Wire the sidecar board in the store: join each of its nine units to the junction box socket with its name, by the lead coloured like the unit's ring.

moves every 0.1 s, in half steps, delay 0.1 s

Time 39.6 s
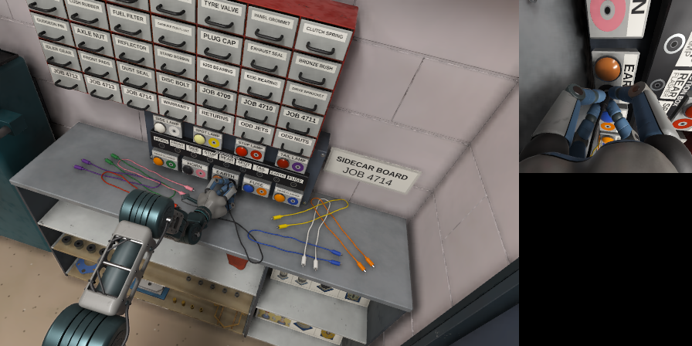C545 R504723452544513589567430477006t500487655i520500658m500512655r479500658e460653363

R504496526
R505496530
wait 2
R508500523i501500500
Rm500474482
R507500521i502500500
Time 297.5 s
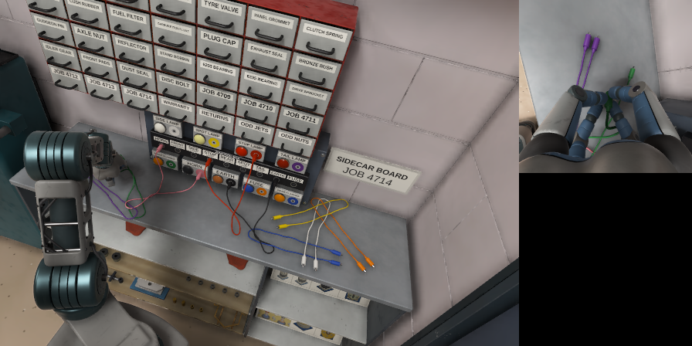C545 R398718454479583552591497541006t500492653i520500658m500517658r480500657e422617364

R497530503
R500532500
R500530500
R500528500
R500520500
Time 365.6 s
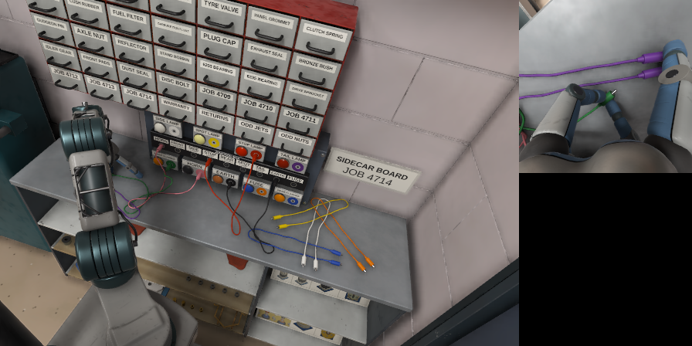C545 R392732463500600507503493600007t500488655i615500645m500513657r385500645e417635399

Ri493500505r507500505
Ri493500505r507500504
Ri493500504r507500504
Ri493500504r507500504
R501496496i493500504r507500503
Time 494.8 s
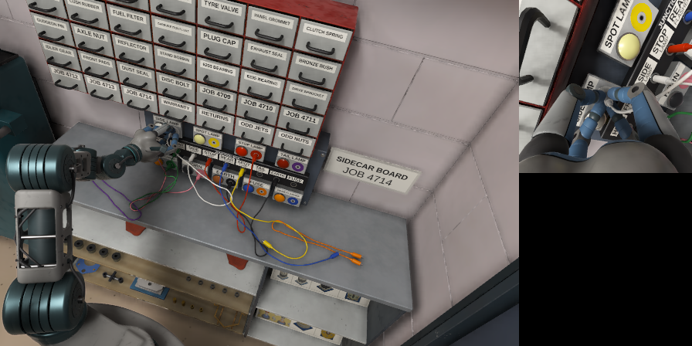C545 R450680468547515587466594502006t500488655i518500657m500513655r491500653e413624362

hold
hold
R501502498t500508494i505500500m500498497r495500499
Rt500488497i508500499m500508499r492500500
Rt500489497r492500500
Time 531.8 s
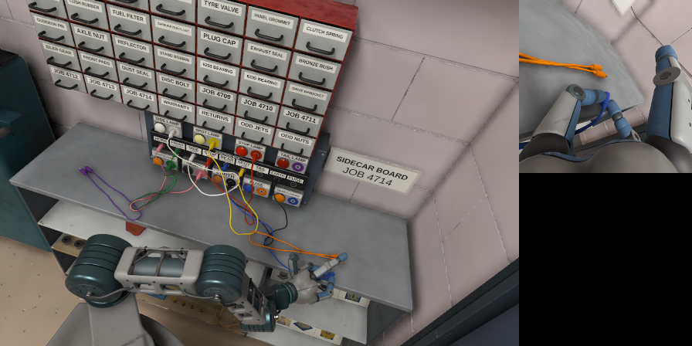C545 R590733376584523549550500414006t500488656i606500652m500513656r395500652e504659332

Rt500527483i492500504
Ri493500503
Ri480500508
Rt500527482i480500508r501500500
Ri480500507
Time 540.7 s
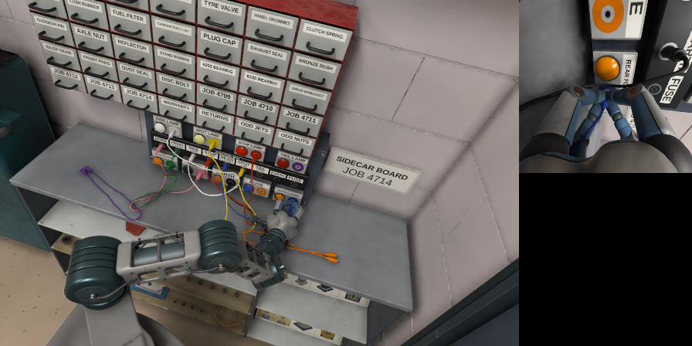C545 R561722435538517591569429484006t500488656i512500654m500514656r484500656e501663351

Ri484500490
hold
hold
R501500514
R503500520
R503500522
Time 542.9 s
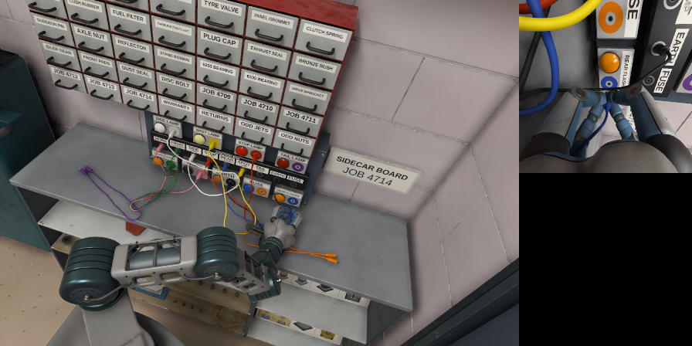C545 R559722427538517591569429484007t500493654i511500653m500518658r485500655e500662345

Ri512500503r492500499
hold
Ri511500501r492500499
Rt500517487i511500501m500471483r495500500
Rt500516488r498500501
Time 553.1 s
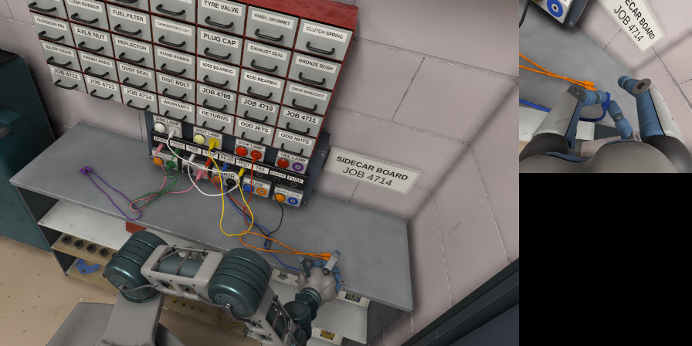C545 R585712374552536577583501444006t500490655i543500665m500515657r401500655e511638321

R485438574482504513500
R482466579486504510500
R482484568489504507500
R487494548493502504500
R491496529
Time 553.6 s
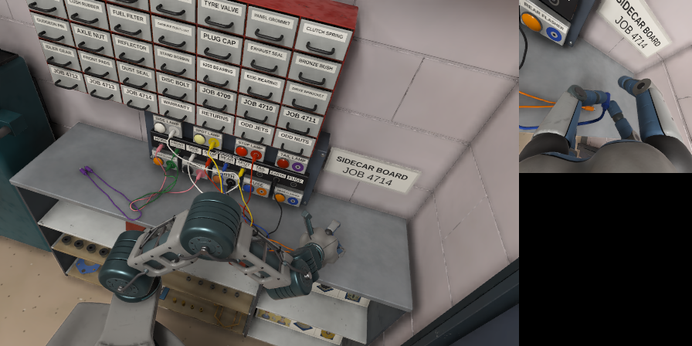C545 R581697391551552569580501440006t500490655i543500665m500515657r401500655e495621338

R497498513498500500500
R499500504
hold
hold
Ri502500498r507500502
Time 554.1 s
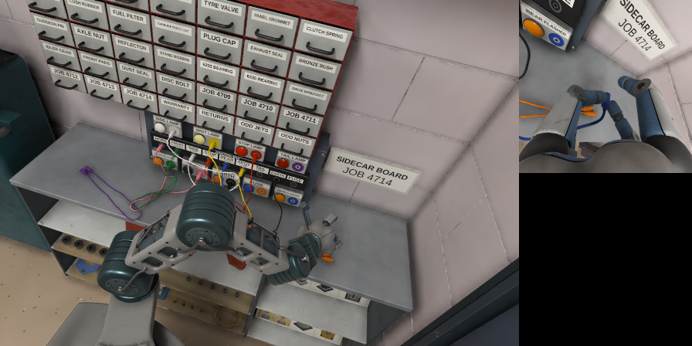C545 R580697394550553568580500440006t500490655i543500665m500515657r401500655e495621339

Ri483500496r505500502
Ri482500496r520500507
Ri481500495r520500506
Ri488500495r520500506
Ri492500496r521500504
Rr521500503
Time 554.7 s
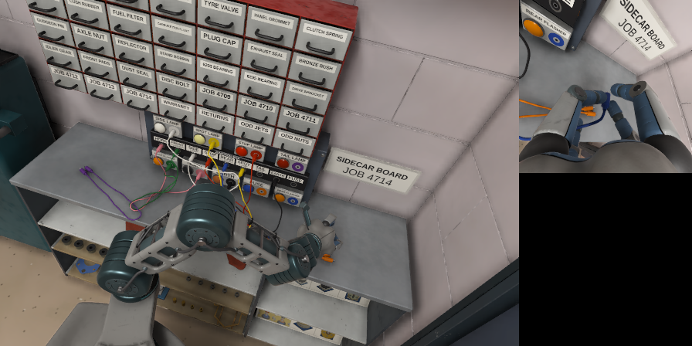C545 R580697394550553568580500440006t500490655i524500660m500515657r422500662e495621339

Rr521500502
Rr521500500
hold
hold
R493506506499498494500
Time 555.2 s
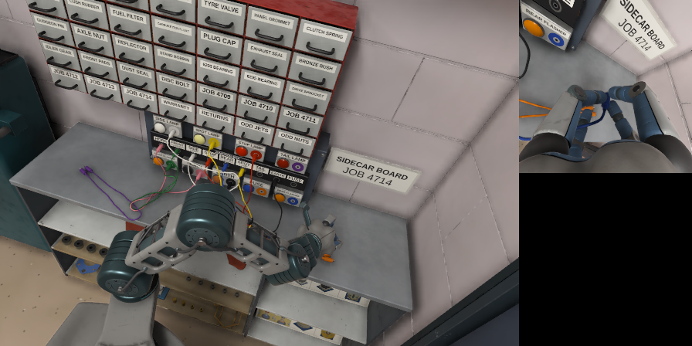C545 R580697394550553568580500440006t500490655i520500657m500515657r451500665e495621339

R487512514499494488500
R479520524499490478500
R471530532499486469500
R461538543498480459500e511544501
R455544550499476453500e519560502
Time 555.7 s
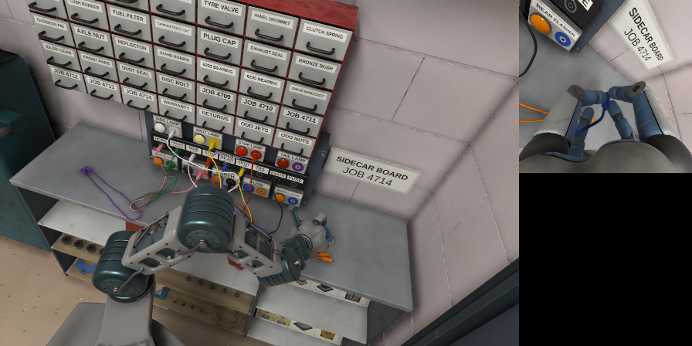C545 R575702400553544572584484448006t500490655i520500657m500515657r454500664e496626340

R452548555500474449500e525576502
R452548555499474447500
R453546551498476449500
R458544547497478453500
R466536545499480461500
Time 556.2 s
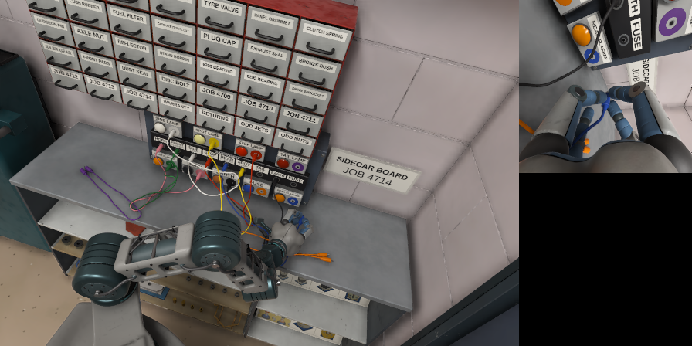C545 R564713413551523583578448466006t500490655i520500657m500515657r454500664e501644341

R477530541499486469500
R490524542499490480500
R498518544500494490500
R506516542501498496500
R510514541
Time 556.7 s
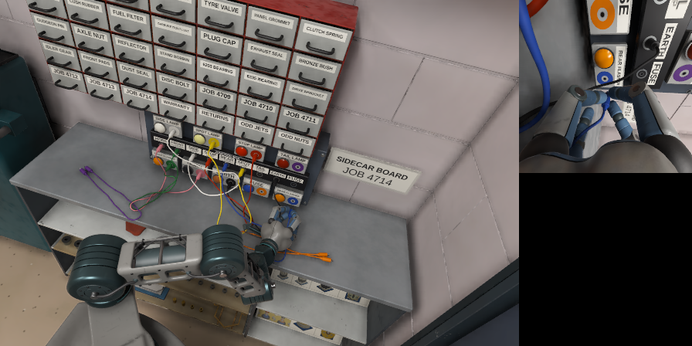C545 R558720425545512589567430475006t500490655i520500657m500515657r454500664e504659346

R510510533
R508506523
R503502512
hold
R500500500
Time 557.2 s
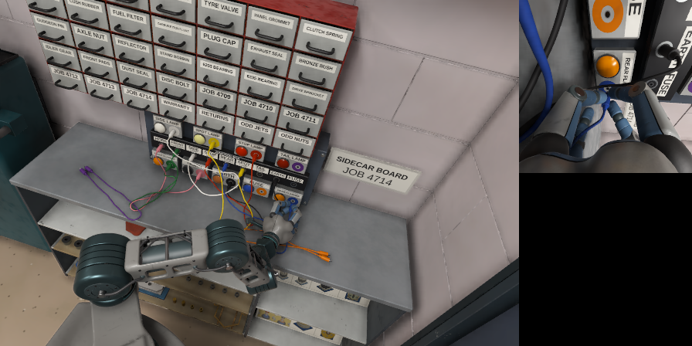C545 R560723433545511589566430475006t500490655i520500657m500515657r454500664e505662352

hold
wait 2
Rr515500497
Rr520500496
Rr520500496
Rr515500495
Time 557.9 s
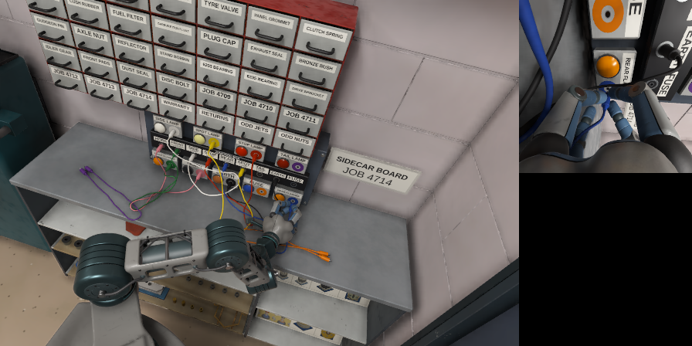C545 R560723433545511589566430475006t500490655i520500657m500515657r464500663e505662352

Rr509500496
hold
hold
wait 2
R501500506
R502500510500498500500
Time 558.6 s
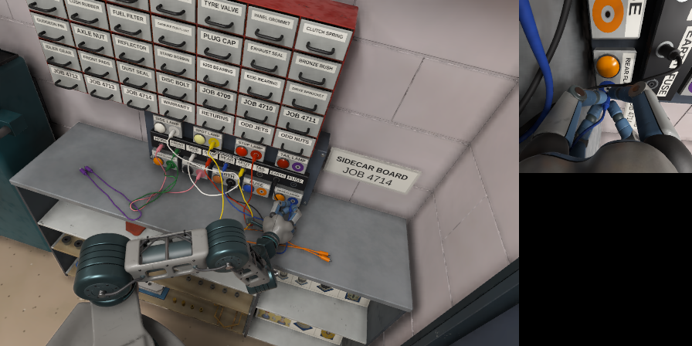C545 R560723433545511589566430475006t500490655i520500657m500515657r479500658e505662352

R503500512
R502500510
hold
R500500502
hold
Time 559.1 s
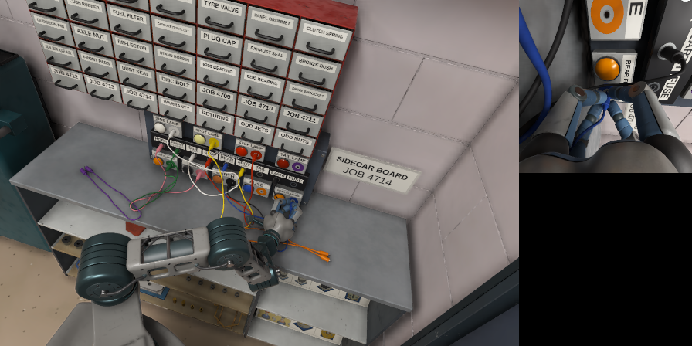C545 R560722435544511589567430476006t500490655i520500657m500515657r479500658e506662353

hold
R501500506
R502500510
R502500510
R503500512
hold
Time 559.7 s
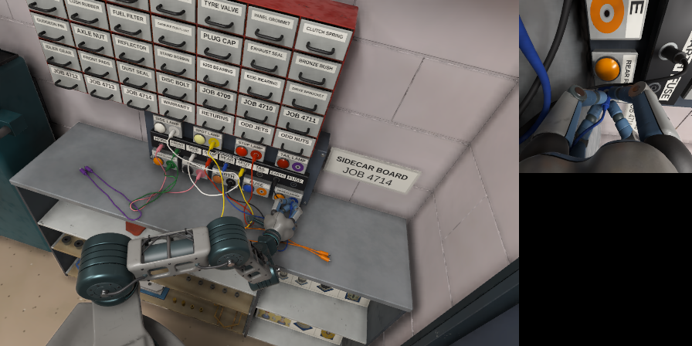C545 R561723435544511589567430476006t500490655i520500657m500515656r479500658e506662354

hold
hold
Ri492500500r508500500
Ri483500492r517500492
Ri483500491r517500491
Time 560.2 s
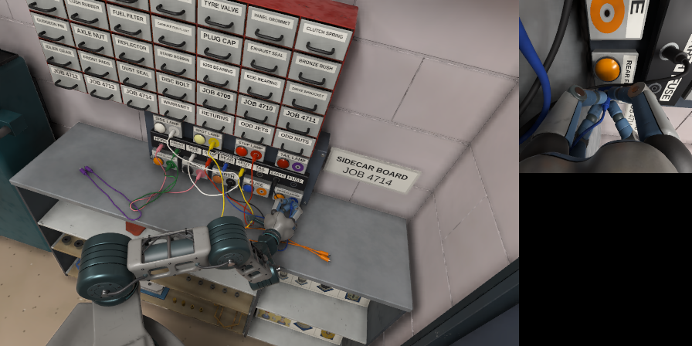C545 R561723436544511589567430476006t500490655i517500657m500515656r482500658e506662354

Ri483500490r518500490
Ri483500490m500472482
Ri483500490r517500490
hold
hold
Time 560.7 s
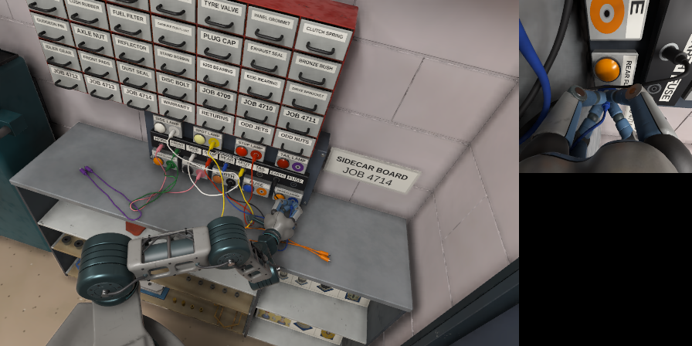C545 R561723436544511589567430476006t500491654i512500655m500517657r485500657e506663354

hold
R503500514
R505500519
R504500524
R504500526
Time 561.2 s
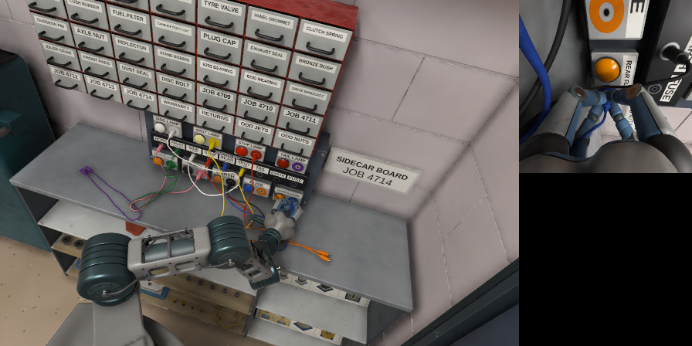C545 R561722436544511589567430476006t500492654i512500655m500517657r485500656e506663354

R504500526
Rm500479489
hold
hold
R504498526
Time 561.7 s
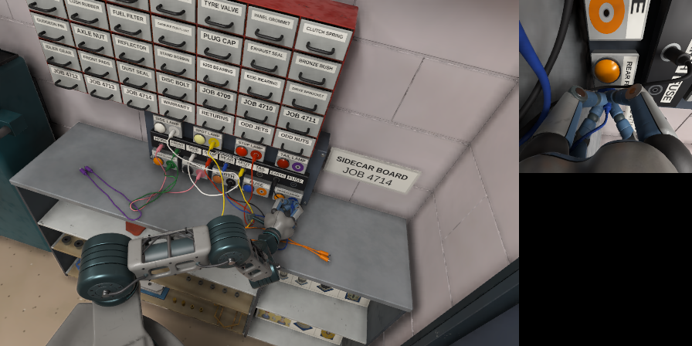C545 R561723437545511589567430475006t500494652i512500655m500519658r486500656e506663355

R505498528
R505498528
R505498528
hold
hold
R503500528
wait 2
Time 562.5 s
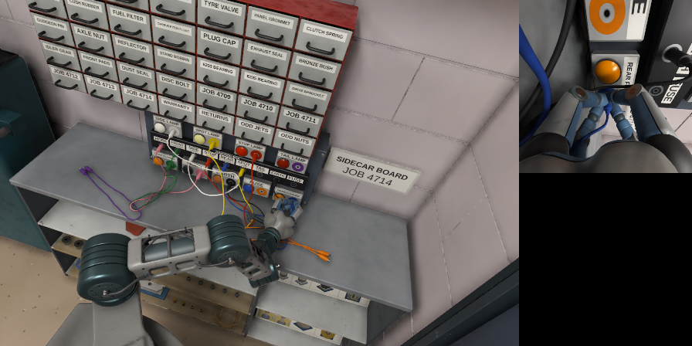C545 R561723437545511589567430475006t500495652i512500655m500520658r487500655e506663355

R500502527
R498504527
hold
hold
R499502521
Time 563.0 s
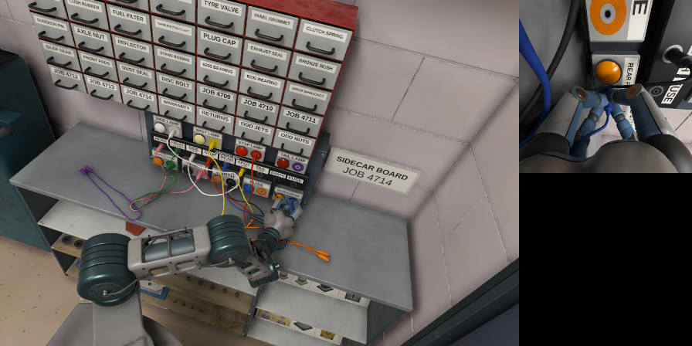C545 R561723437545511588566430475006t500495651i512500655m500521658r487500655e506663356

R498502515
R497502511
R496502507
hold
hold
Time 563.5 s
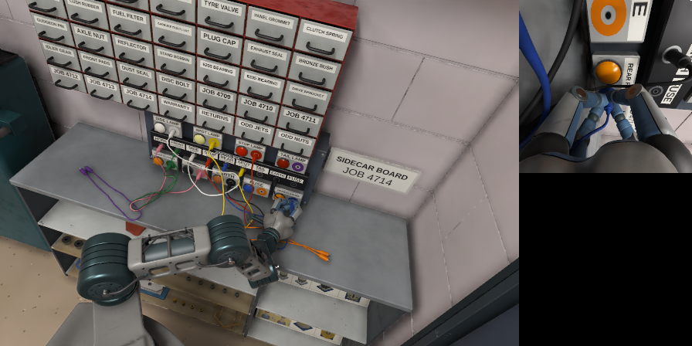C545 R561723437545511589566430475007t500495652i512500655m500521659r487500655e506663355

Rt500505494i507500502m500497497r495500499
Rt500489498i512500503m500508499r492500499
hold
R499500502t500489497m500508498r492500499
Rt500492501i509500502m500507500r496500500
Rt500498503i512500502m500503501r499500500
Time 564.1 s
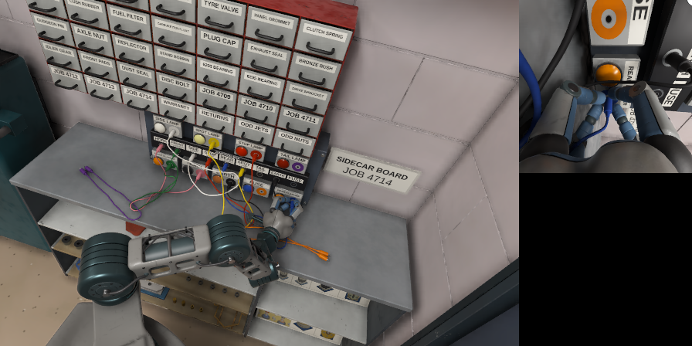C545 R560723438544511589567430476023t500486649i520500656m500528657r480500654e506663356

Rt500500504i513500502m500500502r501500501
Ri514500503m500498501
Rt500502501
Ri508500504
Ri502500503
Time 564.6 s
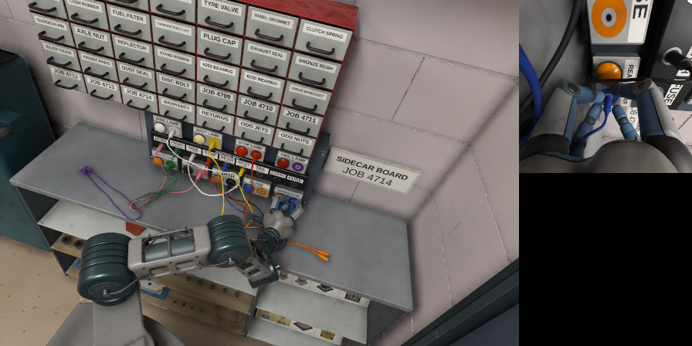C545 R560723437544511589567430476026t500485652i528500657m500530659r479500654e506663355

Ri497500502
Ri495500502
Ri494500501
R500502502i495500500
R499502494i498500498
